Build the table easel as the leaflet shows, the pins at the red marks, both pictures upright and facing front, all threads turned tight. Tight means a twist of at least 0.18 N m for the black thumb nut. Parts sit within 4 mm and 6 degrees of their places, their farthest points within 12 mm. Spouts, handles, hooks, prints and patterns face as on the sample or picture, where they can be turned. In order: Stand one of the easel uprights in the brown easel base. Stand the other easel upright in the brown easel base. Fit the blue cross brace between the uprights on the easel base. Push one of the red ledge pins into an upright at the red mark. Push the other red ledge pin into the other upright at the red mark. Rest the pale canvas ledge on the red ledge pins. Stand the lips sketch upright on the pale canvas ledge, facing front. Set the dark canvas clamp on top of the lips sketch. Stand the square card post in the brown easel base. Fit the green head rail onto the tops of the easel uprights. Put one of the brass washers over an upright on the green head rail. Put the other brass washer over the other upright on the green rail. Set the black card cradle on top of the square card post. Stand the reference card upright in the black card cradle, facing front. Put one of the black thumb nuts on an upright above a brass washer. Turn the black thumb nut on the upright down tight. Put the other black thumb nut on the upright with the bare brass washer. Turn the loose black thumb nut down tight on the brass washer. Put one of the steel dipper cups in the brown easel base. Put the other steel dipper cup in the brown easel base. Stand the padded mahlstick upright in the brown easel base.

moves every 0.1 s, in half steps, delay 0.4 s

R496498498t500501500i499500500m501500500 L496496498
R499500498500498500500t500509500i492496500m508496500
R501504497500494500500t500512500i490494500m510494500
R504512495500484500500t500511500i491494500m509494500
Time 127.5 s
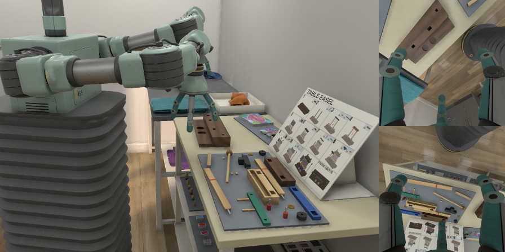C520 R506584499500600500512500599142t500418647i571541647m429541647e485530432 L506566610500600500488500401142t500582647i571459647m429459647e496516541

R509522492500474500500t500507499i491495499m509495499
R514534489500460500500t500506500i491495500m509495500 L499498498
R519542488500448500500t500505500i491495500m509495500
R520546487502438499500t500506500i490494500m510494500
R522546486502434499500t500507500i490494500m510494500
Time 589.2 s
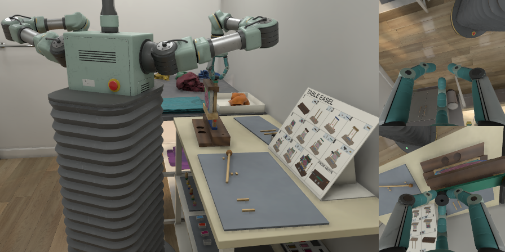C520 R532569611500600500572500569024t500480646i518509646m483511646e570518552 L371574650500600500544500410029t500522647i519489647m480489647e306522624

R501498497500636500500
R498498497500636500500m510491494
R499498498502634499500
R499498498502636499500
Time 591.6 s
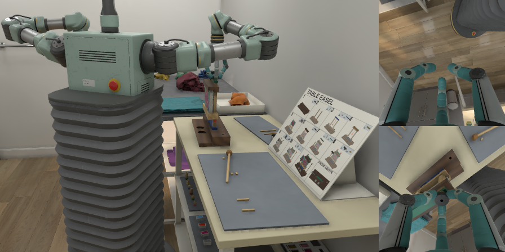C520 R532569611500600500407500463024t500480646i517510646m482510646e572528556 L371574650500600500544500410029t500522647i519489647m480489647e306522624

hold
hold
hold
Rt500510496i487495494m512491493
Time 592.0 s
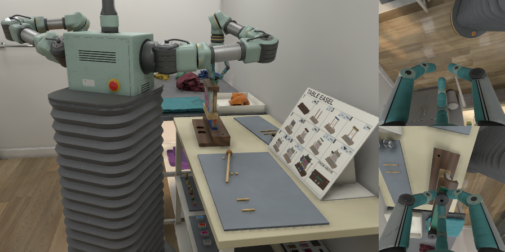C520 R532569611500600500404500527024t500480646i517510646m482510646e572532557 L371574650500600500544500410029t500522647i519489647m480489647e306522624

Rt500505498i493497497m506496497
Rt500499500i499500500m500500501
Rt500498500i501501500m499501500
Rt500498500i502502500m498501500
Rt500497500i503502500m497502500
Rt500495500i505503500m495503500
hold
Ri503502500
hold
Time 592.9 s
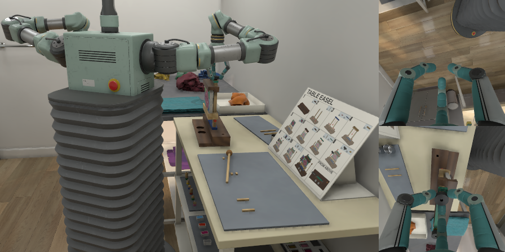C520 R532569611500600500405500531028t500478646i519510647m481511647e572532557 L371574650500600500544500410029t500522647i519489647m480489647e306522624

hold
R501498497500474500500
R501498497500430500500
R501498497500386500500
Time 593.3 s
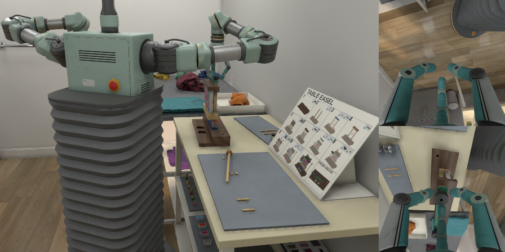C520 R532569611500600500405500531039t500473646i524513647m476514647e572532557 L371574650500600500544500410029t500522647i519489647m480489647e306522624

R499498498500360500500
R498498497500350500500
R499498498500348500500
R501498497500348500500
R501498497500348500500
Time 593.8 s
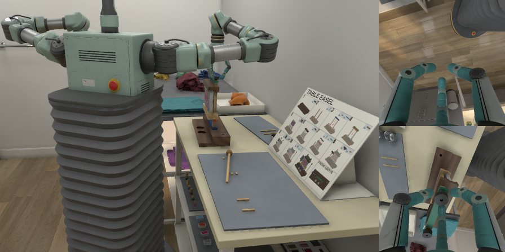C520 R532569611500600500400500503039t500473646i524514647m476514647e572531556 L371574650500600500544500410029t500522647i519489647m480489647e306522624

R501498497500348500500
R499498498502348499500
R499498498500348500500
R499496498500348500500
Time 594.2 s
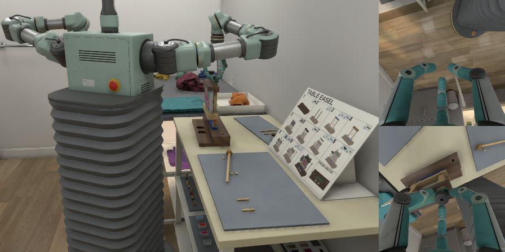C520 R532569611500600500431500427039t500473646i524514647m476514647e572527555 L371574650500600500544500410029t500522647i519489647m480489647e306522624

R500498496500348500500
R501496497500348500500
R501498497500348500500
R501498497500348500500
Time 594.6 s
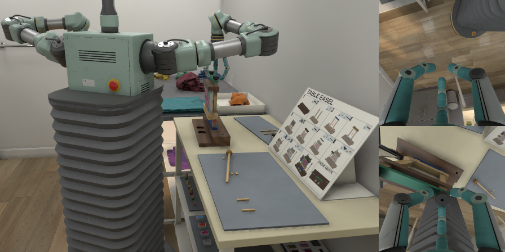C520 R532569611500600500509500400039t500473646i524514647m476514647e571525554 L371574650500600500544500410029t500522647i519489647m480489647e306522624

R499498498500348500500e497480495
R499498498500348500500
R499498498500348500500
R499496498500348500500
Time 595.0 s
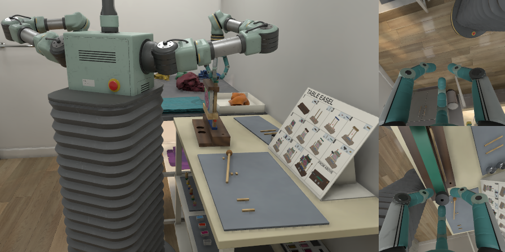C520 R532569611500600500581500441039t500473646i524514647m476514647e571522554 L371574650500600500544500410029t500522647i519489647m480489647e306522624

R501496497500348500500
R501498497500348500500
R501498497500372500500
R500498496500418500500
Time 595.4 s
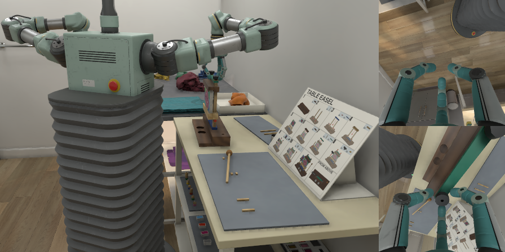C520 R532569611500600500598500522039t500473646i524514647m476514647e571519553 L371574650500600500544500410029t500522647i519489647m480489647e306522624

hold
R499498498
R499498498
hold
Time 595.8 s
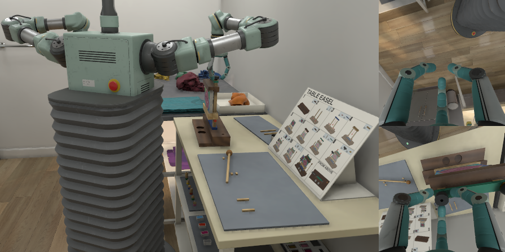C520 R532569611500600500550500587039t500473646i524514647m476514647e570517552 L371574650500600500544500410029t500522647i519489647m480489647e306522624

Rt500503501i496498500m504498500
Rt500511501i489494500m511494500
Rt500511500
Rt500504498i496498498m505497498
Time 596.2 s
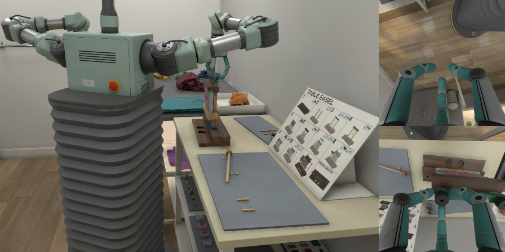C520 R532569611500600500534500594039t500473646i524514647m476514647e570517552 L371574650500600500544500410029t500522647i519489647m480489647e306522624

Rt500505496i492495495m510494494
Rt500511494i486492491m516491490
R501496497500506500500t500513494i484491491m517490490
R498496497500542500500m516491491
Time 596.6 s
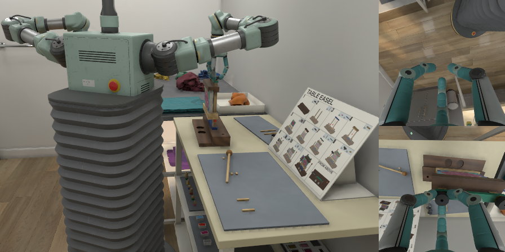C520 R532569611500600500535500594025t500480648i518510648m482511648e570517552 L371574650500600500544500410029t500522647i519489647m480489647e306522624

R498496497500582500500t500512495
R498496497500616500500
R499496498500630500500
R499496498500634500500
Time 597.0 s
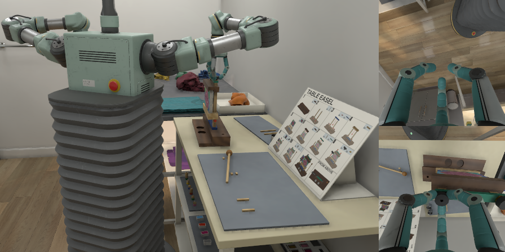C520 R532569611500600500536500593023t500480646i517510646m483510646e570517552 L371574650500600500544500410029t500522647i519489647m480489647e306522624

R499496498500636500500t500509496i486495493m512490493e502508506
R499496498500636500500t500507497i488497495m509491495
R499496498500636500500
R499496498502636499500i487497495m508490495
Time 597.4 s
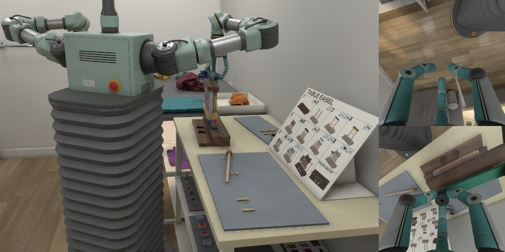C520 R532569611500600500583500556023t500481646i518508646m484511646e570519552 L371574650500600500544500410029t500522647i519489647m480489647e306522624

R499496498502636499500t500509496i485496494m510489494
R500496496500636500500t500510496i483496493m511487493
R501496497500630500500t500511495i481496492m513486492
R501496497500594500500m511485492
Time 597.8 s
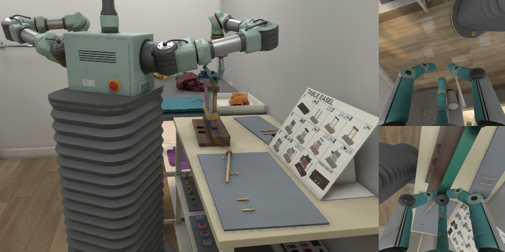C520 R532569611500600500599500484023t500481646i518508646m484511646e571520553 L371574650500600500544500410029t500522647i519489647m480489647e306522624

R499496498500554500500i480498491m510484492
Ri479500491m508483492
Ri479501492m508481492
R498496497i480503492m509480491
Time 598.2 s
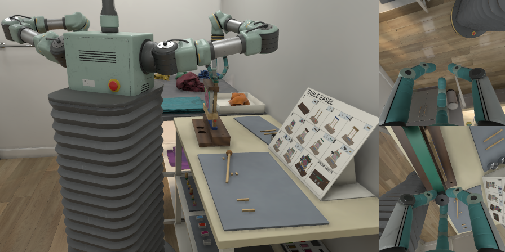C520 R533569611500600500562500422023t500481646i519506646m486513646e571523553 L371574650500600500544500410029t500522647i519489647m480489647e306522624

hold
R498496497502514499500t501514493i477502490m512477488
R498496497502538499500t501515492i476502489m513476487
R498496497500562500500i475502489m512475487
R498496497500578500500t501515493i475503489m512474487
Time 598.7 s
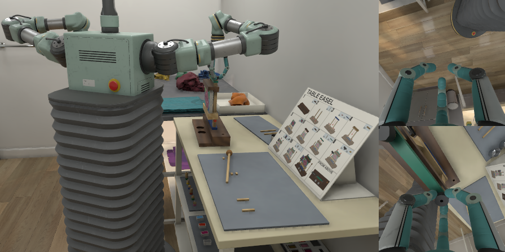C520 R533569611500600500550500413022t500481646i518505645m485514646e571523554 L371574650500600500544500410029t500522647i519489647m480489647e306522624

R498496497500570500500t501515493i475504489m512473487
R496496498500546500500
Rt501515493i476506490
R496496498
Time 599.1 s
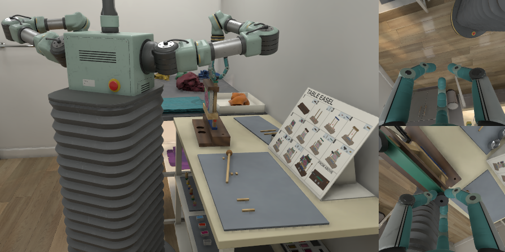C520 R533569611500600500532500405022t500481645i517504645m485514646e571524554 L371574650500600500544500410029t500522647i519489647m480489647e306522624

R496496498500504500500
hold
Rt501512495i482500493m513481490
Rt500504498i494500498m504494497
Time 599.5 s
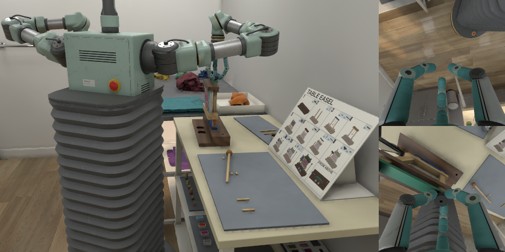C520 R533569611500600500508500400022t500481646i516505645m485513646e571525554 L371574649500600500544500410029t500522647i519489647m480489647e306522624

Rt500499500i500501500m499500500
Rt500498500i501502500m497500500
Rt500497500i502503500m496500500
Rt500496500i502503500m496501500
Rt500494500i506508500m492501500
Rt500495500i506509500m493500500
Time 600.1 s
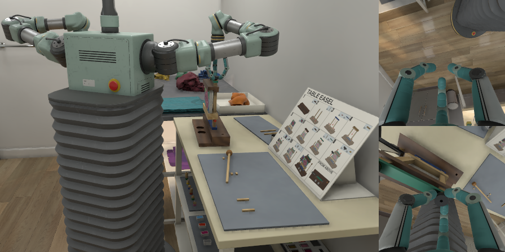C520 R533569611500600500507500400024t500480646i518504645m485515646e571525554 L371574650500600500544500410029t500522647i519489647m480489647e306522624

Rt500496500i504506500
Ri501503501
hold
Rm499499500
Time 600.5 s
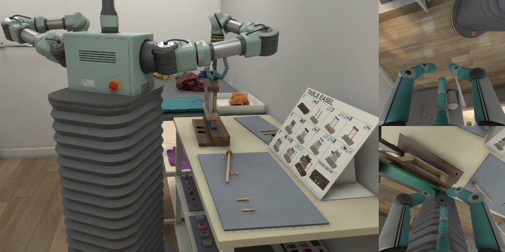C520 R532569611500600500506500400034t500475646i522508646m480516646e571525554 L371574650500600500544500410029t500522647i519489647m480489647e306522624

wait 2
R501480497t500495500i504502500m496502500
R505460497
R526438496500500496500
R553434495496500490500
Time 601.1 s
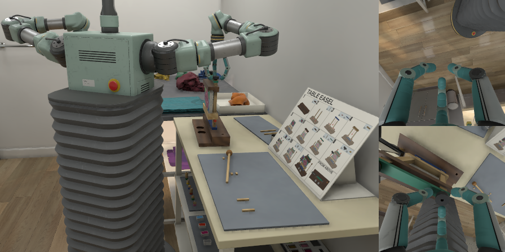C520 R532569611500600500506500400043t500471646i525515647m474515646e571525554 L371574650500600500544500410029t500522647i519489647m480489647e306522624

R591470494493500485500
R619518493489502486500
R634568495488506489500
R637594496487508491500
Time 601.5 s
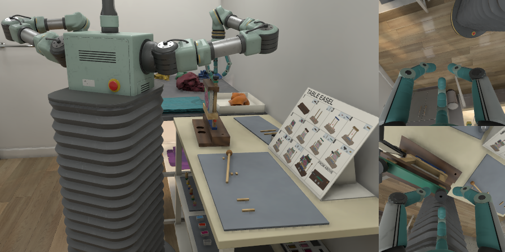C520 R534563611501600500507500400051t500466646i529517647m471517646e571523554 L371574650500600500544500410029t500522647i519489647m480489647e306522624

R632606495488508496500
R626610493487510499500
R621614489487510501500
R617618487487512501500
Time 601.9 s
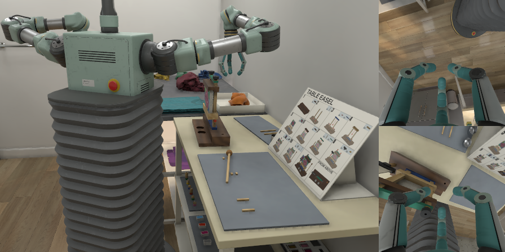C520 R553566610508600494505494400052t500466646i529517647m471517646e571521549 L371574650500600500544500410029t500522647i519489647m480489647e306522624

R614622482485512502500
R611624477486512504500
R606626473485512507500
R598624468487512506500
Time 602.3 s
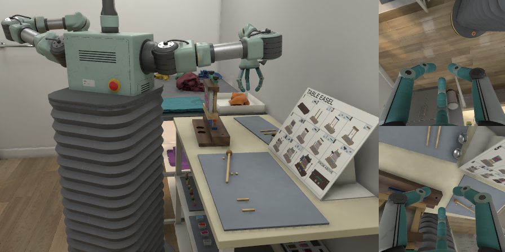C520 R574584609507599486499486401052t500466646i529517647m471517646e573528546 L371574650500600500544500410029t500522647i519489647m480489647e306522624

R583612466488512508500
R566596465492510505500
R546570471493506504500
R528546477497504502500
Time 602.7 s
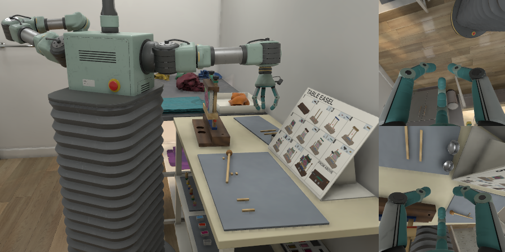C520 R592605605502597477493477403052t500466646i529517647m471517646e573536550 L371574650500600500544500410029t500522647i519489647m480489647e306522624

R513522487
hold
hold
hold
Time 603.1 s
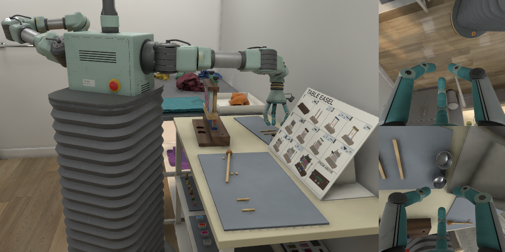C520 R602620599497596471489471405052t500466646i529517647m471517646e572543555 L371574650500600500544500410029t500522647i519489647m480489647e306522624

hold
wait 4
R497496499
hold
hold
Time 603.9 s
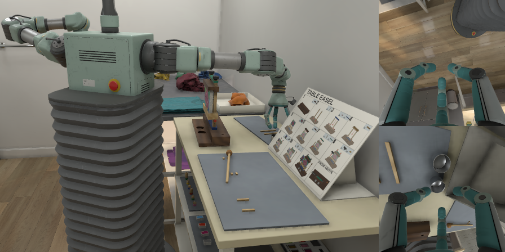C520 R604623598497596471488471405052t500466646i529517647m471517646e572545556 L371574650500600500544500410029t500522647i519489647m480489647e306522624

R497512499
R499530498
R499550498
R500560500
R500554500
R499542498
R498522497
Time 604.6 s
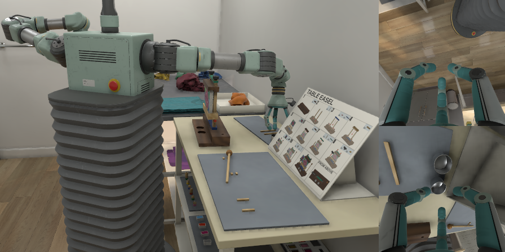C520 R603625598496596471488471405052t500466646i529517647m471517646e572546557 L371574649500600500544500410029t500522647i519489647m480489647e306522624

hold
R497500499
hold
hold
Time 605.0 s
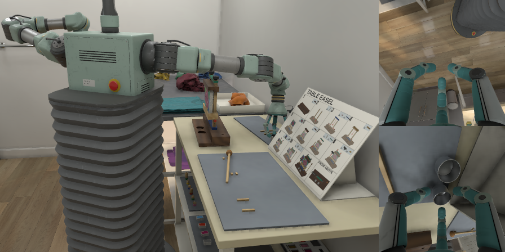C520 R604634598496596471488471405052t500466646i529517647m471517646e571551560 L371574650500600500544500410029t500522647i519489647m480489647e306522624

hold
Rt500507501i492496500m507496500
Rt500511501i490494500m510494500
Rt500508500i493496500m507496500
Rt500504498i495497498m505497498
Rt500505497i491495496m509495496
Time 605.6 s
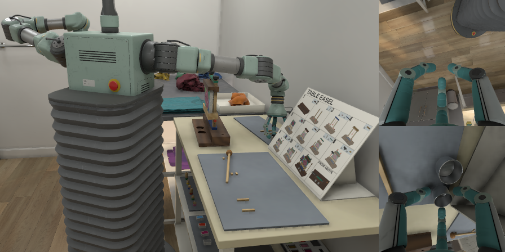C520 R604635599496596471488471405052t500466646i529517647m471517646e571552560 L371574650500600500544500410029t500522647i519489647m480489647e306522624

Rt500508496i487493494m512493494
Rm512494495
hold
Rm511495496
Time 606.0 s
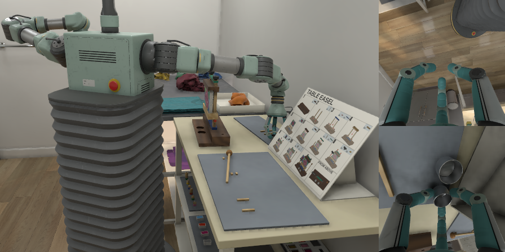C520 R604635599497596471488471405036t500474647i523513647m477513647e571552560 L371574650500600500544500410029t500522647i519489647m480489647e306522624

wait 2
R498478497
R497458499
R489424512504498500500
R474400531506496498500
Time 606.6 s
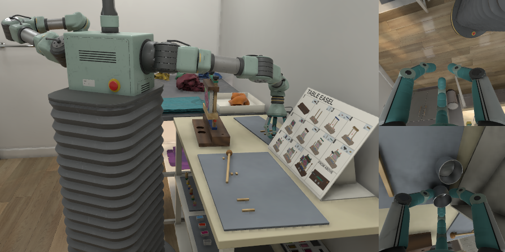C520 R604635599497596471488471405034t500475646i522512646m478512646e571552560 L371574650500600500544500410029t500522647i519489647m480489647e306522624

R454394562511490495500e503442501
R435402591515486493500
R420412610518484491500
R414418619521482492500
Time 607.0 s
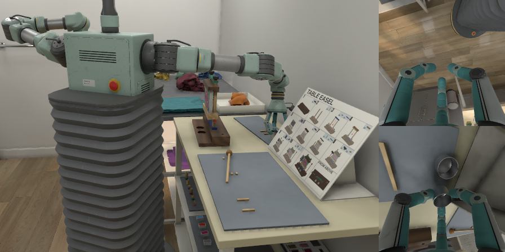C520 R603628600497596472489472405034t500475646i522512646m478512646e571549558 L371574650500600500544500410029t500522647i519489647m480489647e306522624

R412420620522480491500
R413422617524480489500
R410424616525478487500
R409426615525478484500
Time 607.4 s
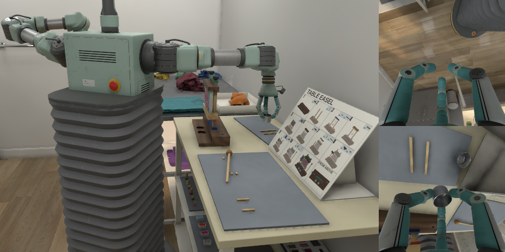C520 R594613614502598480495480402034t500475646i522512646m478512646e572540559 L371574649500600500544500410029t500522647i519489647m480489647e306522624

R405428615527476483500
R405430615528476480500
R400432615529474479500
R399436614530474476500
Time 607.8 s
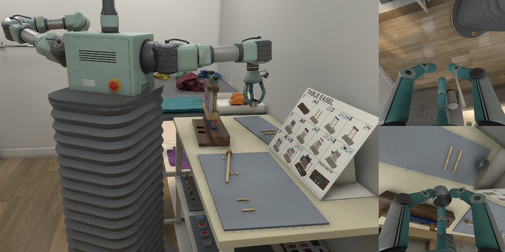C520 R580601634511599494505493400034t500475646i522512646m478512646e569535567 L371574650500600500544500410029t500522647i519489647m480489647e306522624

R395440611529472475500
R392444609529470472500
R388450607529468467500
R384456605531466464500
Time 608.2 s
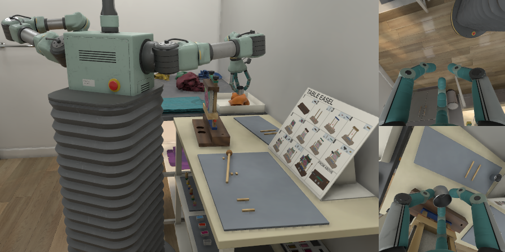C520 R565590654522597511519506402034t500475646i522512646m478512646e565531577 L371574650500600500544500410029t500522647i519489647m480489647e306522624

R376466600528466458500
R371474596526464455500e412476589
R362488585519460452500e394464594
R358504571510456453500e382458589
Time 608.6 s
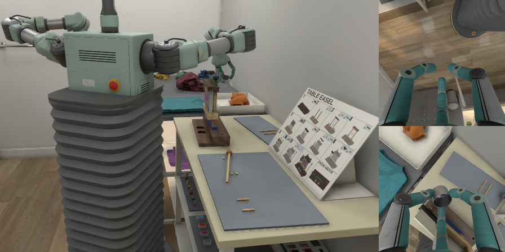C520 R548581673534589530537517409034t500475646i522512646m478512646e558527589 L371574650500600500544500410029t500522647i519489647m480489647e306522624

R355532545494450454500
R362556514477448456500
R381582474462450458500
R406598439451452465500
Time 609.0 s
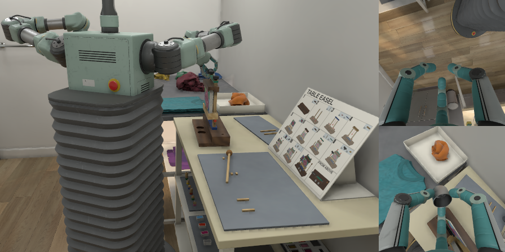C520 R528577690546574549559516421034t500475646i522512646m478512646e545523603 L371574650500600500544500410029t500522647i519489647m480489647e306522624

R437606408446458471500
R461606390443464477500
R484602378442468483500
R498598371441472485500
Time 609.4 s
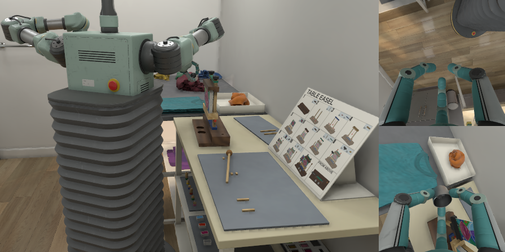C520 R506586693549568554580489441034t500475646i522512646m478512646e526519616 L371574650500600500544500410029t500522647i519489647m480489647e306522624

R512592367441476490500e524536497
R522586363444480493500e531538492
R534576363447482498500e543538485
R540570366450484499500e545532481
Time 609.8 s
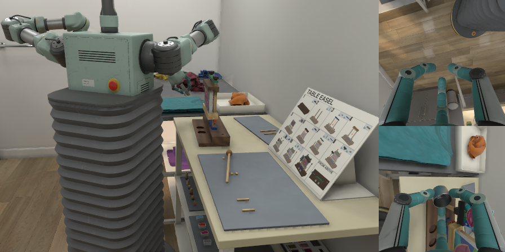C520 R499604676548577541587463467034t500475646i522512646m478512646e521521619 L371574650500600500544500410029t500522647i519489647m480489647e306522624

R542556379456486502500e545530478
R538546395463490502500
R531530421473494503500t500507498m512496495
R523518447482496502500
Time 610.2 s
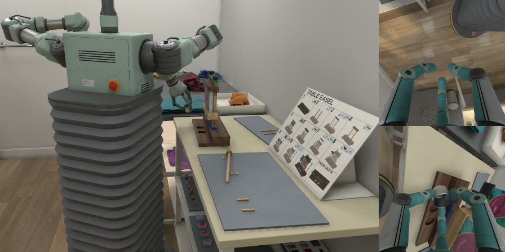C520 R502619654547585521588453491034t500475646i522512646m478512646e525526618 L371574650500600500544500410029t500522647i519489647m480489647e306522624

R512508471
hold
hold
hold
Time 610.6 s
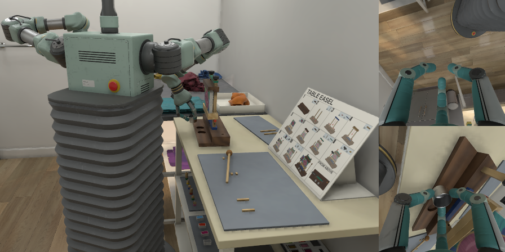C520 R507626637545589506589454506034t500475646i522512646m478512646e532530614 L371574650500600500544500410029t500522647i519489647m480489647e306522624

hold
hold
hold
Rm511495496
R502498496
R505498497
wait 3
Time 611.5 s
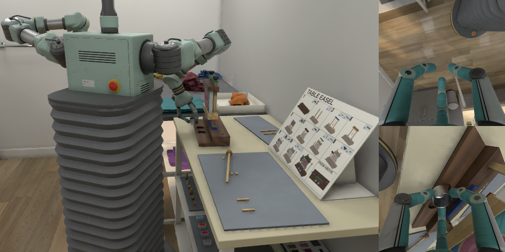C520 R508627635545589504589455507034t500475646i522512646m478512645e534531614 L371574650500600500544500410029t500522647i519489647m480489647e306522624

R501498497
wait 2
R513504499499500498500
R526510500500500496500
R542516502
